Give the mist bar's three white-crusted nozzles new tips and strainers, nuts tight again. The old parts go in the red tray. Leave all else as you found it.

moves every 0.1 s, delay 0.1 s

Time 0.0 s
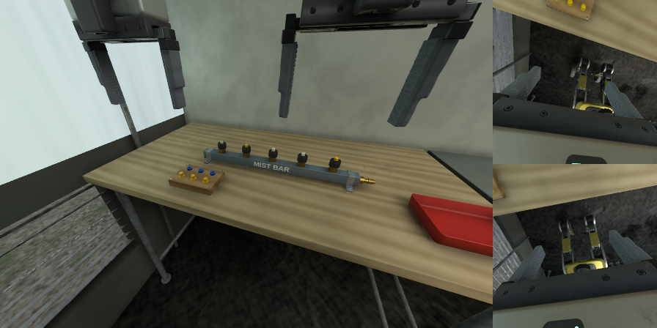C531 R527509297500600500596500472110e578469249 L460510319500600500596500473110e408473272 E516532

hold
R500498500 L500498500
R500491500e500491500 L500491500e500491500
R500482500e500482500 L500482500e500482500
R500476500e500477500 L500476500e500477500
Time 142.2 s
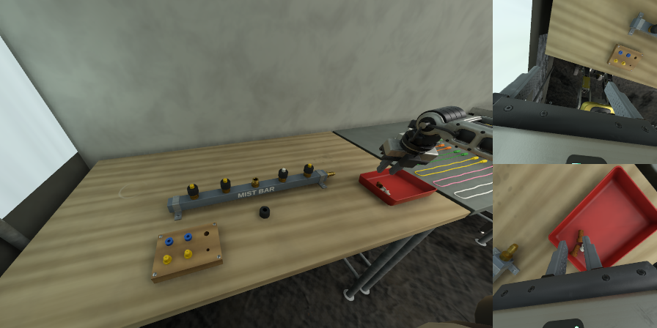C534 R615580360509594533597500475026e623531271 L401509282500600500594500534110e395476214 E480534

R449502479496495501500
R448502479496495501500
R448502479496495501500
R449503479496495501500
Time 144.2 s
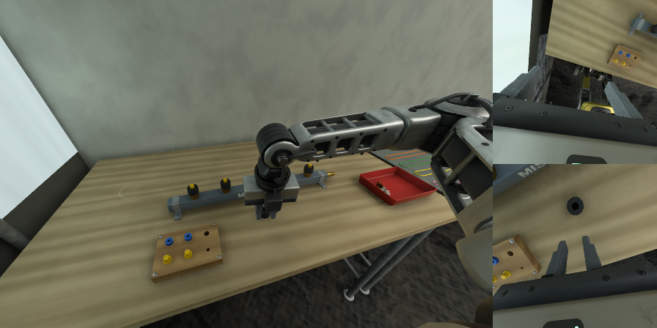C534 R507583316499600510599499512026e576520319 L401508282500600500594500534110e395476214 E480534

R450501479497495500500e445496513
R450502479496495500500e446500509
R449502478496495500500e447502505
R451501479497495500500e446503500
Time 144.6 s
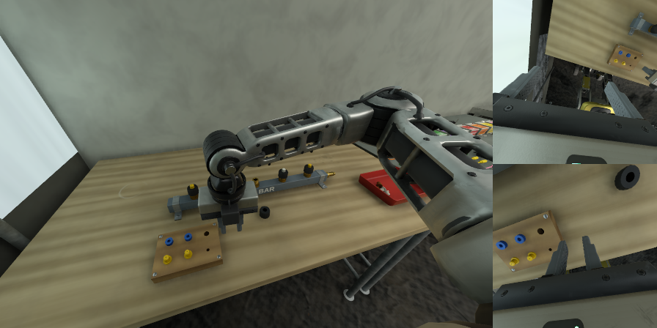C534 R486584307500600505598499519026e552520323 L401509282500600500594500534110e395476214 E480534

R453501480497495500500e452502497
R463503484497495500500
R476508490
R489509495499498501500
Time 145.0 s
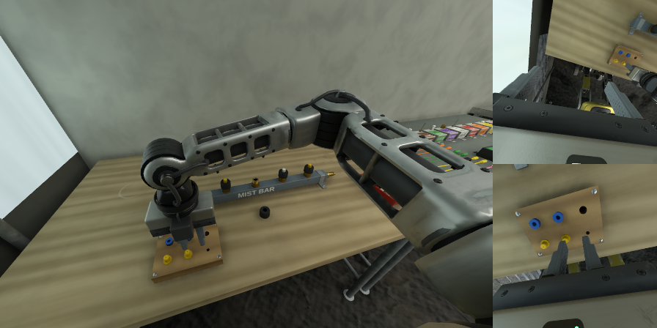C534 R468585299500600501597499526026e535522321 L401509282500600500594500534110e395476214 E480534

R496505499
hold
hold
hold
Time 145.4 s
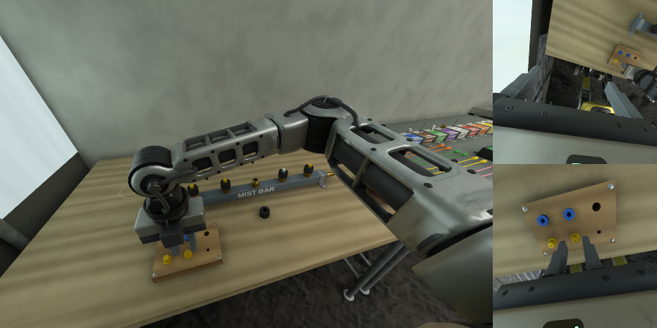C534 R466587299499600500596501527026e535523321 L401509282500600500594500534110e395476214 E480534

hold
hold
R501500500
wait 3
R500508500
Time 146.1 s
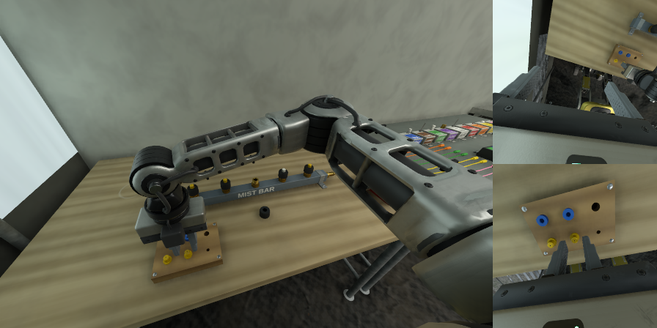C534 R467587299499600500596501527026e535523321 L401509282500600500594500534110e395476214 E480534

R500515500
R500514500
R499506500
hold
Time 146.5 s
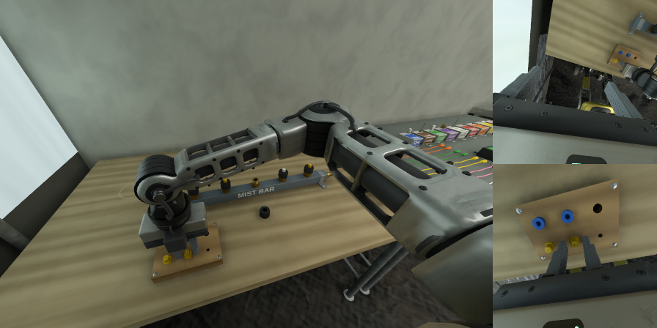C534 R467591299499600500596501527026e534525321 L401509282500600500594500534110e395476214 E480534

hold
R500500500500500499481
hold
R500500500500500500500
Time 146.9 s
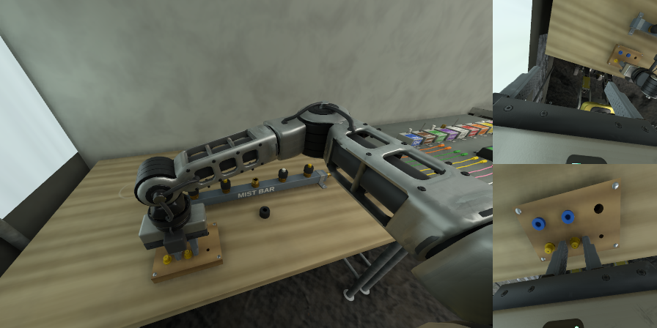C534 R466591299500600500596500527011e534525321 L401509282500600500594500534110e395476214 E480534

hold
hold
hold
R500494500
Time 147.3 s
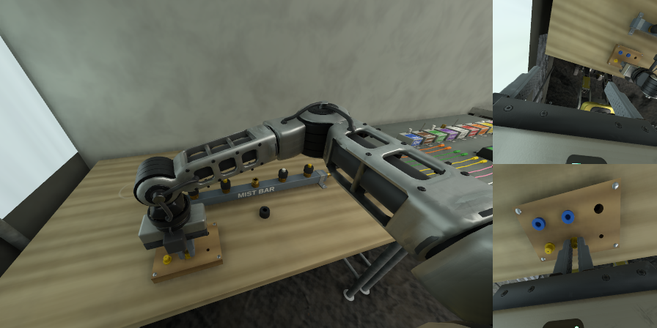C534 R466592299500600500596500527011e534525321 L401509282500600500594500534110e395476214 E480534

R500488501
R499485505
R497486511
R495491518
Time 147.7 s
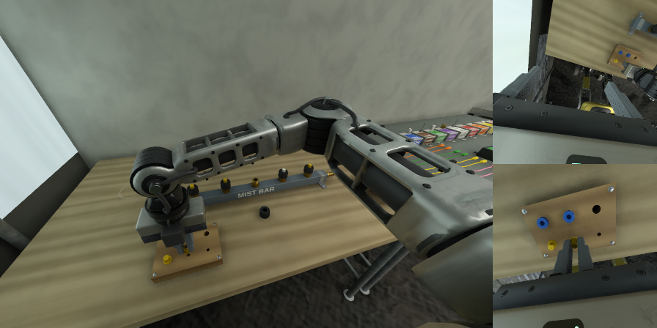C534 R466586301500600500596500527011e535523321 L401509282500600500594500534110e395476214 E480534

R494497522
R495503520
R496506514
R498507507
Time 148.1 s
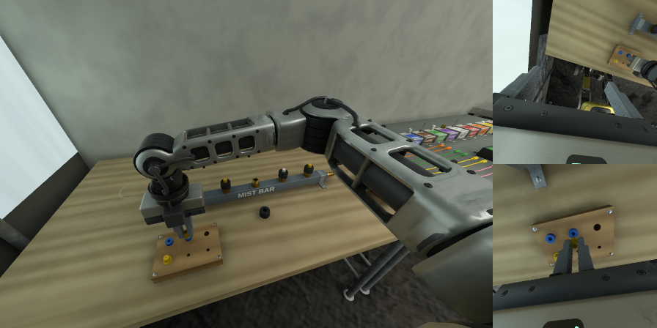C534 R464586309500600500596500526011e535524321 L401509282500600500594500534110e395476214 E480534

R499507502
R500507500
R500507500
hold
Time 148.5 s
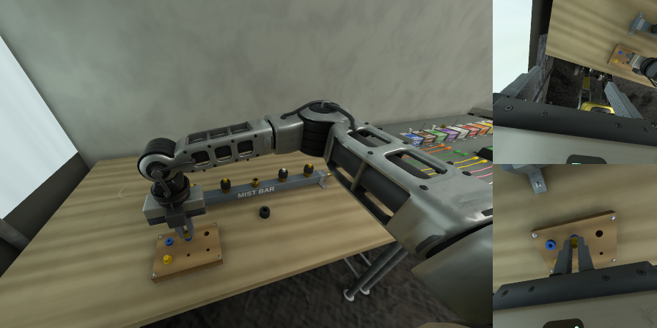C534 R464589309500600500596500527011e534525321 L401509282500600500594500534110e395476214 E480534

hold
hold
R500501500500500500516
hold
hold
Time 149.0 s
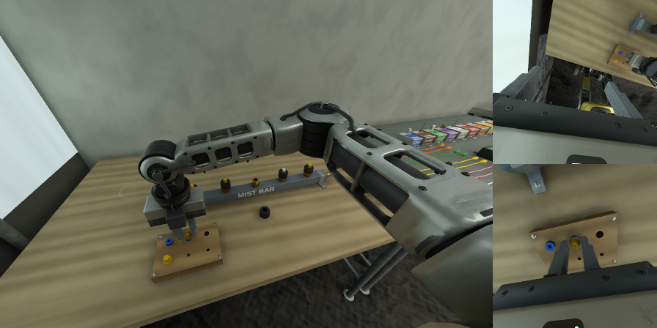C534 R464590309500600500596500527027e534525321 L401509282500600500594500534110e395476214 E480534

hold
R500502500
R500506500
R500508500
R500506500
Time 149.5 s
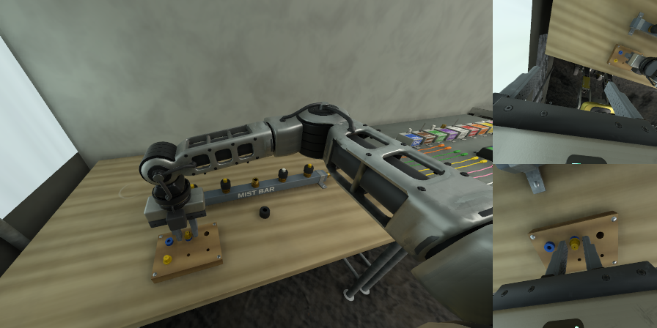C534 R464591309500600500596500527027e534526321 L401509282500600500594500534110e395476214 E480534

hold
hold
R500500500500500500484
hold
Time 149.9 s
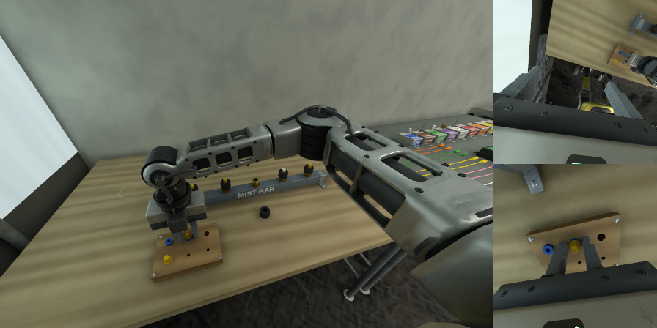C534 R464592309500600500596500527027e534527321 L401509282500600500594500534110e395476214 E480534

hold
hold
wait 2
R500492500
R500483500
